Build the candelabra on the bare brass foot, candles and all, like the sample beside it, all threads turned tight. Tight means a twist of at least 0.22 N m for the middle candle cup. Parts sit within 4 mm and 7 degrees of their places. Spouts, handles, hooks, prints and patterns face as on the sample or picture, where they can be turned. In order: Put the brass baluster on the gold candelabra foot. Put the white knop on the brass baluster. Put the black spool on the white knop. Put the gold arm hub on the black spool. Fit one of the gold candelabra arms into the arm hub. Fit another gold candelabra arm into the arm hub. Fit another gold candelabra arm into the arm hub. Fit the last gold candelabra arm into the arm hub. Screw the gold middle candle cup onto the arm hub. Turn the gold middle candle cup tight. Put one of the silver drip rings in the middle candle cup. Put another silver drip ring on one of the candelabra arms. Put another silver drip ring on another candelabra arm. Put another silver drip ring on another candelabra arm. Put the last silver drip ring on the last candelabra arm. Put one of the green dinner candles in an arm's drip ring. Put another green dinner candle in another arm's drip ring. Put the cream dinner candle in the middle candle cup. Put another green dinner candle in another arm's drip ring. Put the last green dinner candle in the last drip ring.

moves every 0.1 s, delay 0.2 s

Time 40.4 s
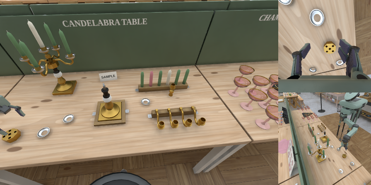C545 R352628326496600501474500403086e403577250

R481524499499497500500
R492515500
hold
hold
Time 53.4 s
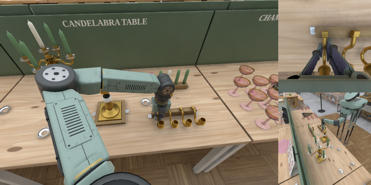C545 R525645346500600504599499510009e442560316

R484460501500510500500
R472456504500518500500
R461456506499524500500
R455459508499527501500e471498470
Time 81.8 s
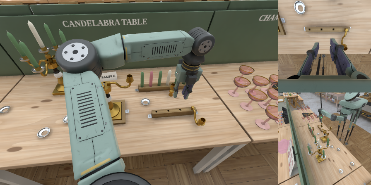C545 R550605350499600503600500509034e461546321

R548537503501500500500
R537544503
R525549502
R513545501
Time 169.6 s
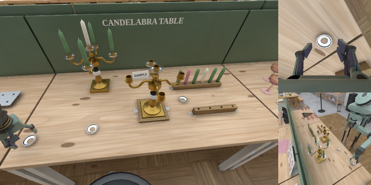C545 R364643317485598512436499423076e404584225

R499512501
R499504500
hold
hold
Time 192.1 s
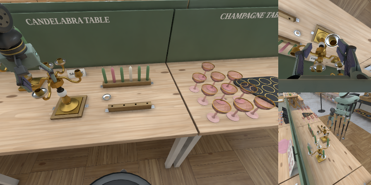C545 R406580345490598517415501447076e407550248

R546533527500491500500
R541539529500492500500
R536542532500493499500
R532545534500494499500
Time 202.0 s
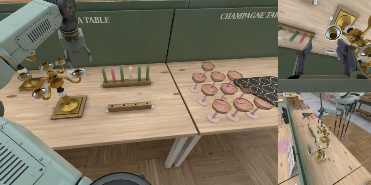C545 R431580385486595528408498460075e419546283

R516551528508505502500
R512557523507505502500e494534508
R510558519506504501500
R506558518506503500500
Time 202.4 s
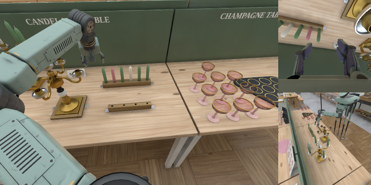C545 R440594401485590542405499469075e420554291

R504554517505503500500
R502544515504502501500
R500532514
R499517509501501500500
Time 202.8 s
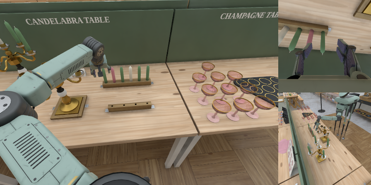C545 R443617409486586549404500474075e419567294

R499507504
hold
hold
hold
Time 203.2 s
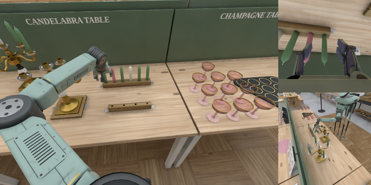C545 R443626413487585551403500475075e420572296

R500500500500500500464
hold
hold
hold
hold
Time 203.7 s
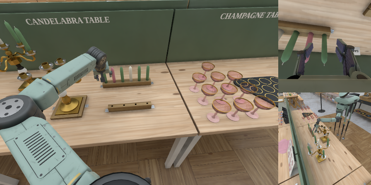C545 R443626413487585551403500475067e420572296

hold
hold
hold
R499502503
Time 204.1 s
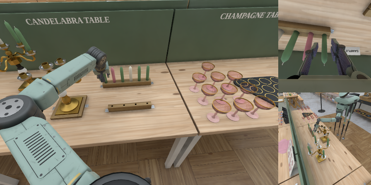C545 R443626413487585551403500475039e420572296

R498506509
R497510515
R496513520
R495512519
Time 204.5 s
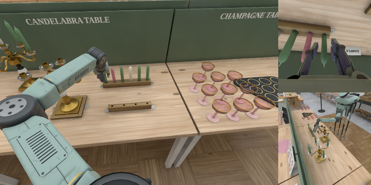C545 R442627415487585551403500475039e421573297

R496510516
R497506511
hold
hold
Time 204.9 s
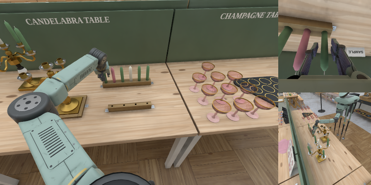C545 R440632422487585551403500475039e425576303

R500500500
hold
R500500500500500500460
hold
hold
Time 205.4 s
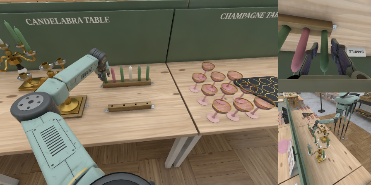C545 R440632423487585551403500475039e426577304

hold
hold
hold
hold
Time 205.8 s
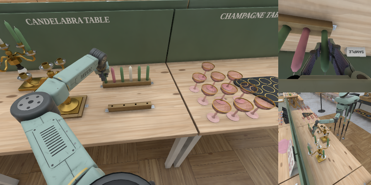C545 R440632423487585551403500475021e426576304

hold
R500496500
R500487500
R500478500
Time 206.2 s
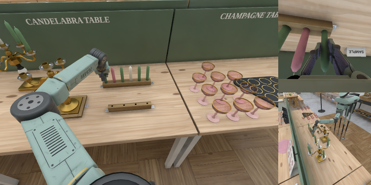C545 R440632423487585551403500475020e426576304

R500473500
R496468499500498500500
R489460497500496500500
R482453493500495500500
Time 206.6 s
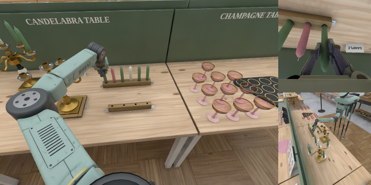C545 R440623423487585551403500475020e426573304

R475447491500493500500
R472446490500492500500e499477492
R470446489500492500500
R470449489500492500500
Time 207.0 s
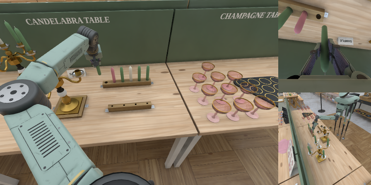C545 R432603420482585550406500467020e426563302

R468448489500492501500
R468449489500493501500
R466449488500492500500
R463452487500492500500
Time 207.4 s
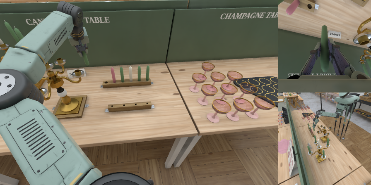C545 R419581415477585548410500457020e426554299

R460455486500491501500
R458467485500490501500
R455481484500489501500
R462497486500490501500
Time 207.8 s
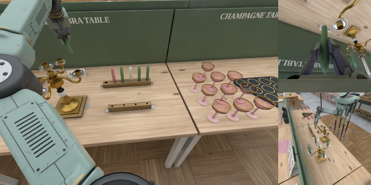C545 R403562410472585545416500446020e431545299

R475509491500493500500
R488511496501496500500
hold
hold
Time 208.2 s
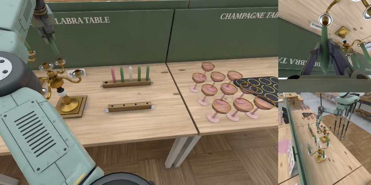C545 R390561405466585541423500436020e431543299

R500500500
hold
hold
hold
R501502500499500500500
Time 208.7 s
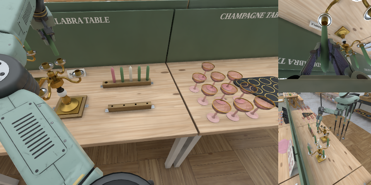C545 R389562405466584541423500436020e430544298

R500504500498500500500
R500506501
R500506501499500500500
R501506501498500500500
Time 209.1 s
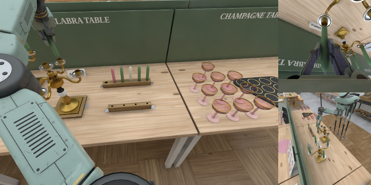C545 R389563405466585540423499436020e430544298

R501505500
R501505501
R500505500499500500500
R500506500
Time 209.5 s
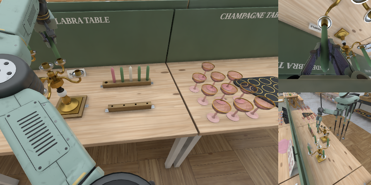C545 R390566405466586538423498436020e431545300

R500506500
R499506500
R500505500
R500506500
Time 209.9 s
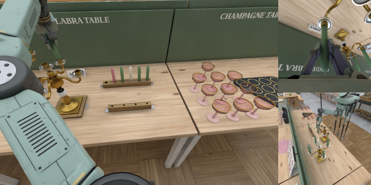C545 R390568405466586538423498436020e430546300

R500506500
R500507500
R500509500
R499510500
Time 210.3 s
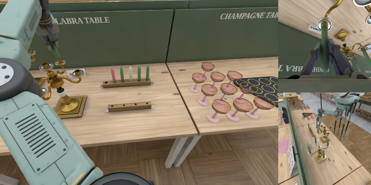C545 R390570405466586538423498436020e429547299

R499510500
R499510500
R500511500
R500511500
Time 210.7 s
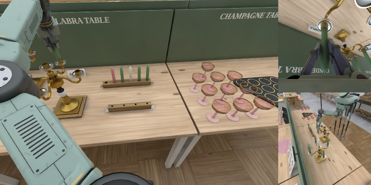C545 R390572405466586538423498436020e428548298

R499511500
R499511501
R499510500
R500507500
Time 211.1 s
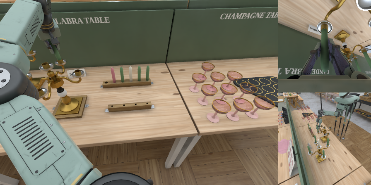C545 R390574405466586538423498436020e427549298

R500505499500500500500
R499503498501500500500
R499501497502500499500
R499500498502500499500
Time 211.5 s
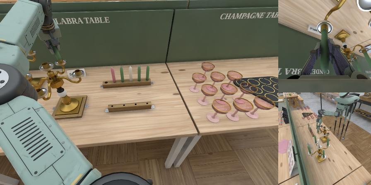C545 R390574405465585539423498436020e427549297

R500499498502500500500
R500499499501500500500
hold
hold
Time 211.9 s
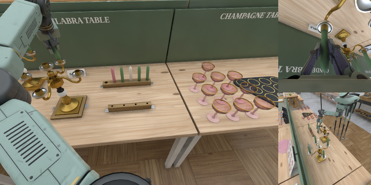C545 R390574404465584541423500436020e424549294

hold
R500500499500500500520
hold
R500500500
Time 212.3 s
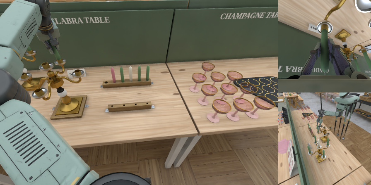C545 R390574404465584541423500436020e424549294

hold
hold
hold
R503498496
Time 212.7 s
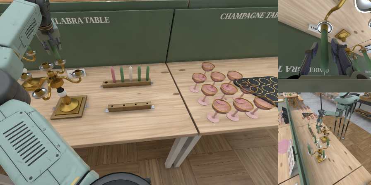C545 R390574404465584541423500436040e424549293

R509495490
R514492483
R518490480
R526494480500502500500
R540504482500506500500e488500478
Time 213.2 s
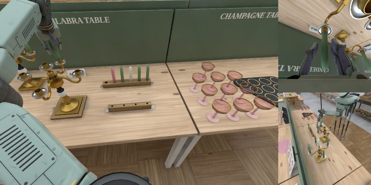C545 R393572401465584542423500436040e422547289

R552516488499510499500
R556526497499512499500
R557534505499514499500
R557538508499514499500
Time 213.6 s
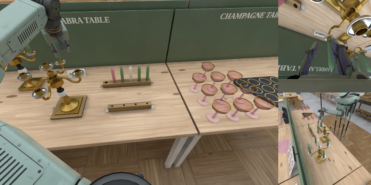C545 R408573393468584544419500442040e417546280

R556540511499514499500
R553539513500514500500
R551540514500514500500
R552542515500513499500
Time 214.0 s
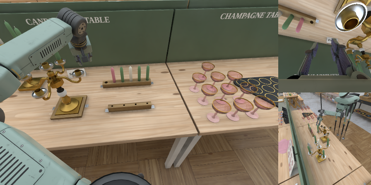C545 R432588396478584549409500459040e416551282

R551543517500512499500
R549543518500512499500
R545543520500511500500
R539541522500509500500
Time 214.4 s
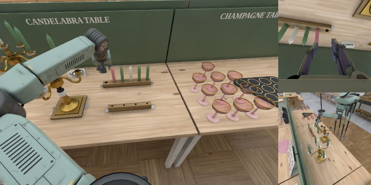C545 R453605402487584552403500476040e419559291

R530536522500507500500
R517525521500504500500e513519519
R505513515
R501505506
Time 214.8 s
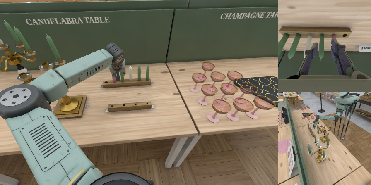C545 R470622411494585553401500489040e425568302

hold
hold
hold
R498503507
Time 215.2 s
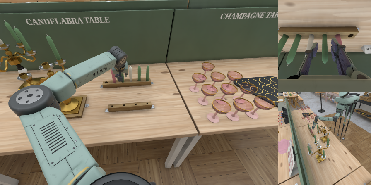C545 R471626415495585553400500491040e427571305

R498508514
R498512520500501499500
R498513521
R498510519
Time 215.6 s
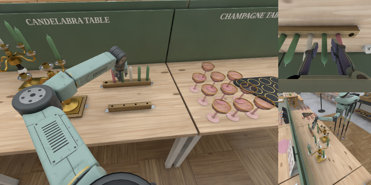C545 R471627418495585553400500491040e429572307

R499508515
R499505508
hold
hold
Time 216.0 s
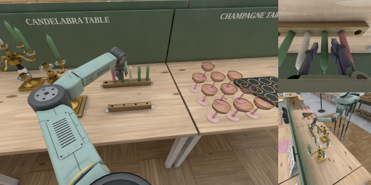C545 R470632425496585553400501491040e433576312

R500499500
R500500500500500500460
hold
R500500500
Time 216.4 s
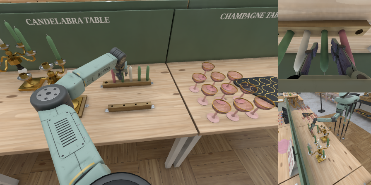C545 R470632426496585553400501491040e434576312

hold
hold
hold
hold
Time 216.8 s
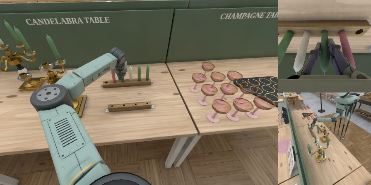C545 R470632426496585553400501491021e434576312

hold
R500498500
R500491500
R500482500
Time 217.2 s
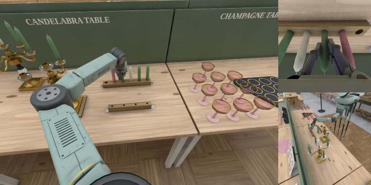C545 R470632426496585553400501491020e434576312

R500474500
R500470500
R499460500
R498450499500499500500
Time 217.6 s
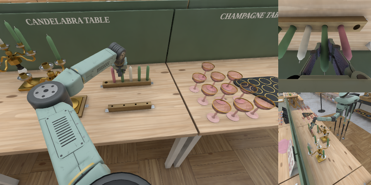C545 R470624426496585553400501491020e434573312

R494443496
R491438493500498500500
R484440488500497500500
R478444484500495500500
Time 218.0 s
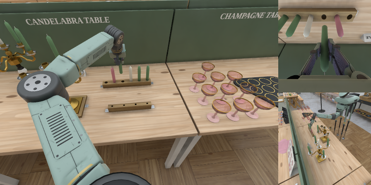C545 R468603425495585553400501490020e435563311

R468453478500494501500
R461461473500493501500e484483476
R454470471500492500500
R450477471499491500500
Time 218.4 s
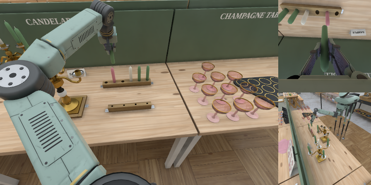C545 R458581417491584553401500483020e432551304

R447480472499491500500
R446480474500491500500
R443478476500491500500
R443477478500491500500
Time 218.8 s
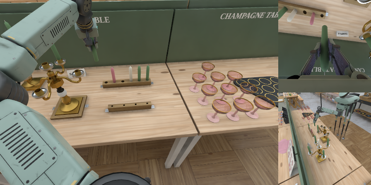C545 R437571405485585551404500471020e424547292

R445478479500492500500e492501487
R444478479500492501500e492506490
R443481479500492501500
R442482477500491501500
